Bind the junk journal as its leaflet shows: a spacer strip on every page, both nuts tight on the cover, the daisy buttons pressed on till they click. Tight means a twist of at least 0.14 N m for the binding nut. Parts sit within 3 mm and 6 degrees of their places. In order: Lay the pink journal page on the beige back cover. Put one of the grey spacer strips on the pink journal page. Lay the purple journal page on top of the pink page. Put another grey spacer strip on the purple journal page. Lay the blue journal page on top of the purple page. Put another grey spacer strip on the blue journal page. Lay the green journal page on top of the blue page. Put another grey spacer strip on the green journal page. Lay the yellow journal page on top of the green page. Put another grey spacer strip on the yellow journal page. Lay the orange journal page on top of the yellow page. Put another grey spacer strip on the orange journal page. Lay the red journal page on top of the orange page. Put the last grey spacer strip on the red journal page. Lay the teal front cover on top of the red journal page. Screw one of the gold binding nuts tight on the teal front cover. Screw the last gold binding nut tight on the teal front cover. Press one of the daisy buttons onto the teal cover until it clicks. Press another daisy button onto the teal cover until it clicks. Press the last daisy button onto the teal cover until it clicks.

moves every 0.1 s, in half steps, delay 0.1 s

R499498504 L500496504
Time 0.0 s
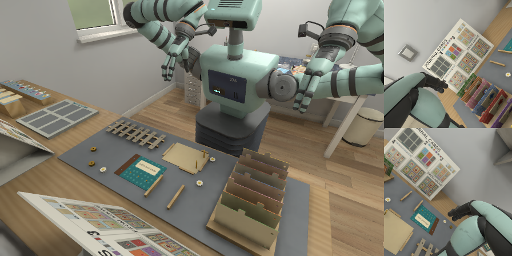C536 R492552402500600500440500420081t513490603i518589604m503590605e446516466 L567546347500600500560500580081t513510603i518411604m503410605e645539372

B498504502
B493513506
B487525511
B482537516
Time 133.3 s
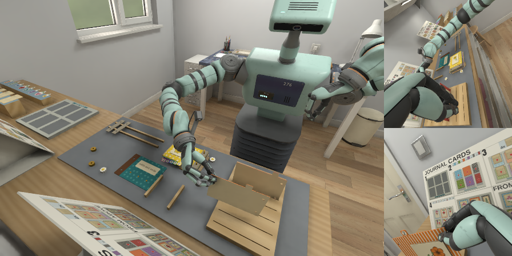C536 R515591328582535456451506413000t512535603i517542605m502543604e482585440 L594571369500600500600500506000t512466604i518458605m504459605e690519378

R415476545517502494500
R426482549523502491500
R443490555528504487500
R458498555533504487500
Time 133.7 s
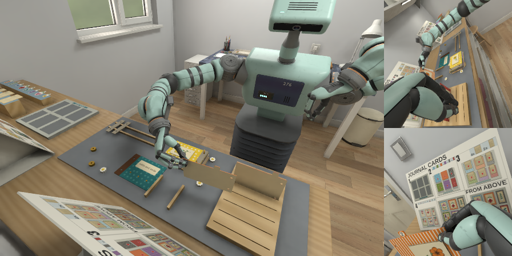C536 R497588339584536460450523416000t512535603i518542605m504543605e478579448 L594571369500600500600500506000t512466604i518458605m504459605e690519378

R469504553535504487500
R475504550534504489500
R476504551532504489500
R476506551533504487500
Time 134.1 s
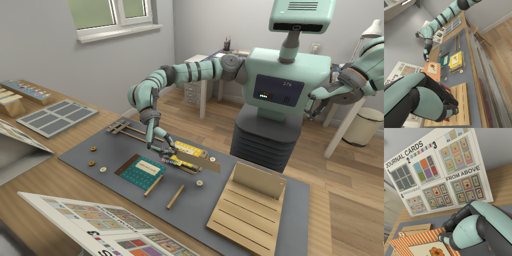C536 R490589350586537465451548427000t512535603i518542605m504543605e475573455 L594571369500600500600500506000t512466604i518458605m504459605e690519378

R476506551535504487500
R476506551533504487500
R476508551533502487500
R477508549535502487500
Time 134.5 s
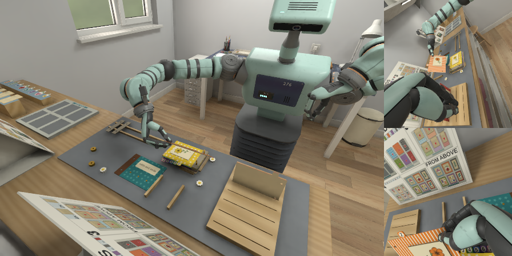C536 R484591362589535471455569444000t512535603i518542605m504543605e474568460 L594571369500600500600500506000t512466604i518458605m504459605e690519378

R480510548534504489500
R486516544532504489500
R490520539533504487500
R494528532535504487500t506531481m500487492
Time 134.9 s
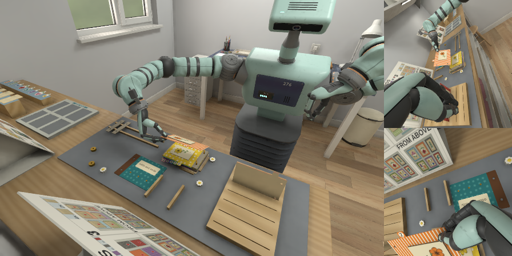C536 R480594372592532477461585464000t512535603i518542605m504543605e473565462 L594571369500600500600500506000t512466604i518458605m504459605e690519378

R498536529535504487500
R501540526532504489500
R504540523532502489500
R504534519528502489500
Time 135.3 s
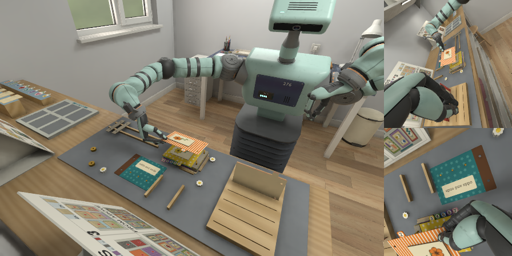C536 R480603378594528481470595489000t513535603i518542605m505543605e474566460 L594571369500600500600500506000t512466604i518458605m504459605e689519378

R505524515520502493500
R505512510511502498500
R502502505504500500500
hold
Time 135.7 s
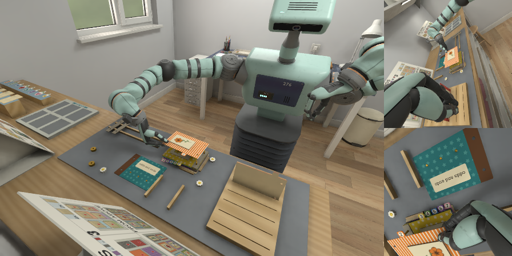C536 R480608380595525483475597502000t513535603i518542605m505543605e474567457 L594571369500600500600500506000t512466604i518458605m504459605e690519378

hold
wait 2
R502508501503502499500
R502518501508504497500
R502522501510504495500
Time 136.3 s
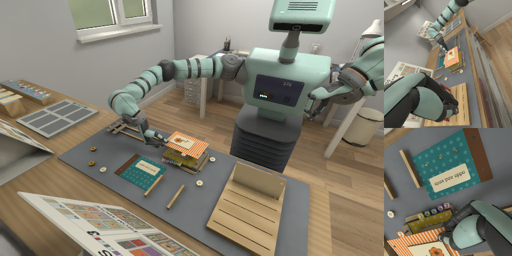C536 R480609380595525483475597503000t513535603i518542605m505543605e475568456 L594571369500600500600500506000t512466604i518458605m504459605e690519378

R502522501510502495500
R502514501506502496500
R502506501
R504506501
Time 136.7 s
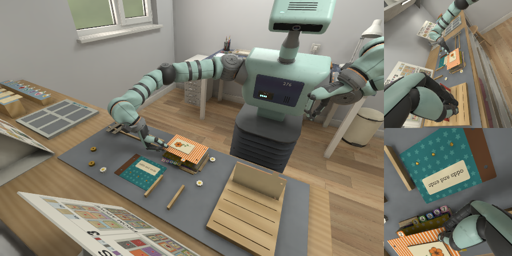C536 R480614380596523483479597509000t513535603i518542605m505543605e475570453 L594571369500600500600500506000t512466604i518458605m504459605e689519378

R503508503
hold
hold
hold
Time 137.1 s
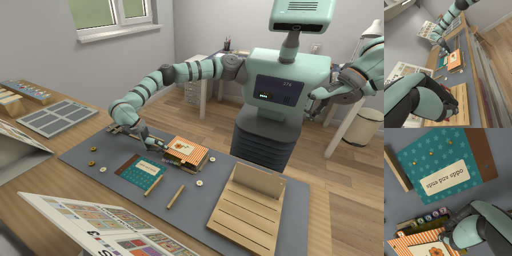C536 R480616380596522482479597510000t513535603i518542605m505543605e475571453 L594571369500600500600500506000t512466604i518458605m504459605e690519378

R502496501502500505500
R504496501505500510500
R504494501507500511500t506531481m499487491
R503494503507500511500
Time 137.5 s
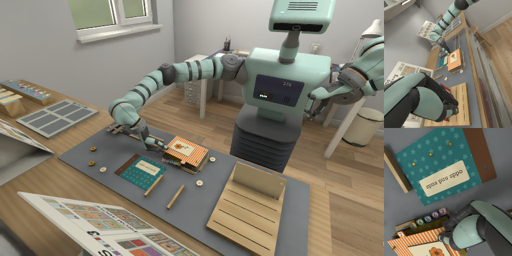C536 R480616380595526483475596511000t513535603i518542605m505543605e475570453 L594571369500600500600500506000t512466604i518458605m504459605e690519378

hold
hold
hold
Rt503517492i499488494m500493496
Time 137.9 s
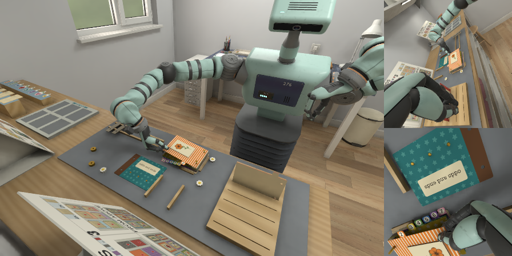C536 R480616380594531484471595514000t513535604i518542605m504543604e475569453 L594571369500600500600500506000t512466604i518458605m504459605e690519378

R499496502t500501500i500499500m500499500
R499496504t500499500i501501500m500501500
R498496506t500499500i502501500m500502500
R495496507t500499499i501502499m500502499
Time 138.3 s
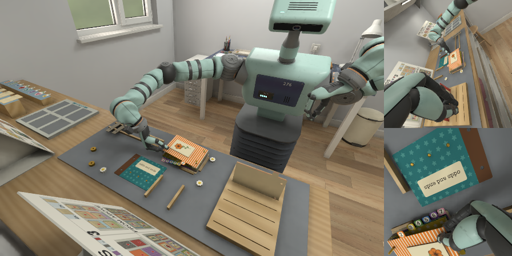C536 R479616380594531484471595514000t513533604i517544606m505544605e475569453 L594571369500600500600500506000t512466604i518458605m504459605e690519378

R491494507t500498499i500503499m500503499
R488492508t500491500i500511500m500509500
R485488511501500503500t500486500i500514500m500513500
R479476516504502512500t500489501m499511501
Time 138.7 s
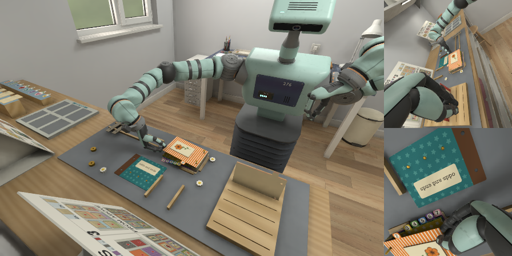C536 R477615381594531484471595514005t513530603i518547605m505548604e475568453 L594571369500600500600500506000t512466604i518458605m504459605e690519378

R476466519505504521500i500506500
R470468527508504529500
R467476537509504531500
R464480540511506534500
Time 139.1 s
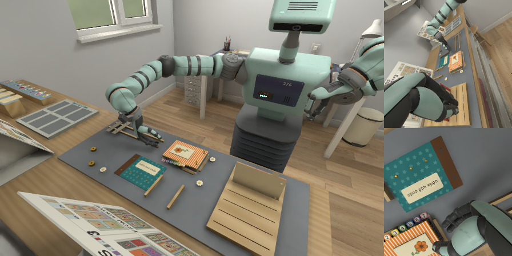C536 R470610387586548483456587520027t513519604i518559605m504559605e474562457 L594571369500600500600500506000t512466604i518458605m504459605e690519378

R461482541511506534500
R461484541511504534500
R461486541511504534500
R458490542511506534500
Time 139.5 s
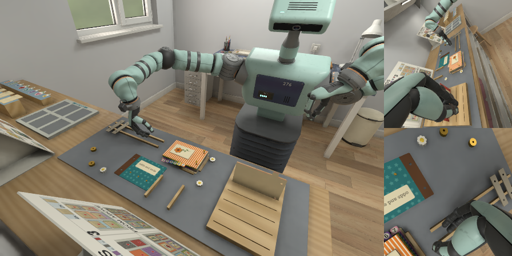C536 R460607396570569484436571529027t513519604i518559605m504559605e474556465 L594571369500600500600500506000t512466604i518458605m504459605e689519378

R455494541509506533500
R452498542511504534500
R450500541510504536500
R448502540510506536500
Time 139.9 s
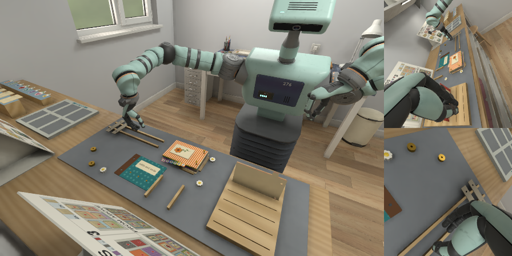C536 R449608405550586488422550536027t513519604i518559605m504559605e474552471 L594571369500600500600500506000t512466604i518458605m504459605e689519378

R448502540511506534500
R450504541511506534500
R451506539511506534500
R451514539511504534500
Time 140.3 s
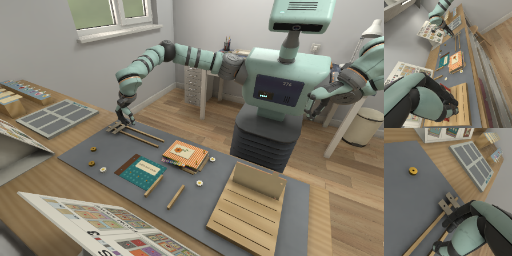C536 R438609413528596492414529542027t513519604i518559605m504559605e474551476 L594571369500600500600500506000t512466604i518458605m504459605e689519378

R451522539509504533500
R458530538508506531500
R467532530507504526500
R483520517504502517500
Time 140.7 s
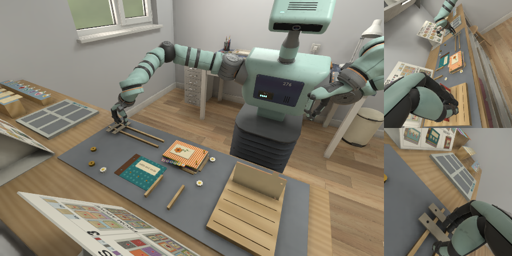C536 R425616422502600500412502548027t513519604i518559605m504559605e474553479 L594571369500600500600500506000t512466604i518458605m504459605e689519378

R496504505
hold
hold
hold
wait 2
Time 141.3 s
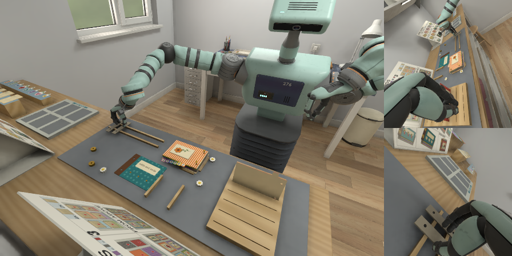C536 R424618423497600501412497548027t513519604i518559605m504559605e474554479 L594571369500600500600500506000t512466604i518458605m504459605e689519378

R503496499
hold
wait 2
R503508503
R504520506501502498500
